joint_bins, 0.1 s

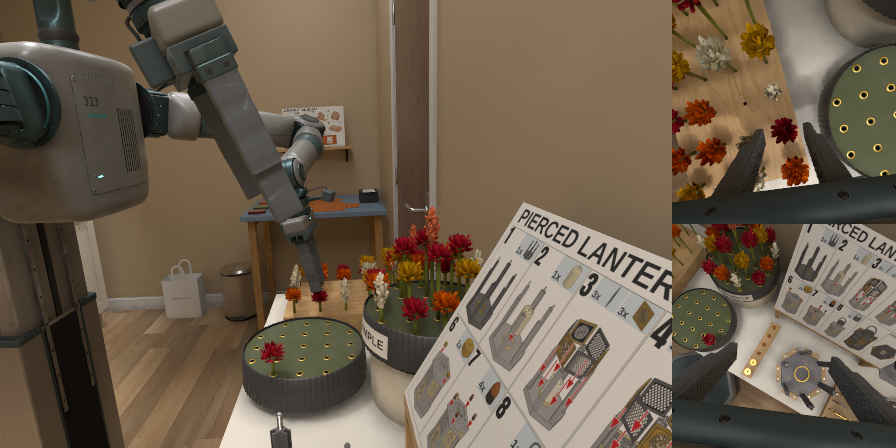R joints 103 79 -84 125 -85 84 -158, 515 -391 417, 34 16 -93, 43 -90 0, 128. L joints 80 35 -107 127 57 -78 96, 489 125 125, 21 -1 -98, -5 -100 0, 53. Torso joints 842. Base. Camera 613 -780 475, -8 97 -23, 100 7 -5

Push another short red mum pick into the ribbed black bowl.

128 128 128 128 128 128 128 255 126 128 127 126 125 129 128 106 128 128 128 128
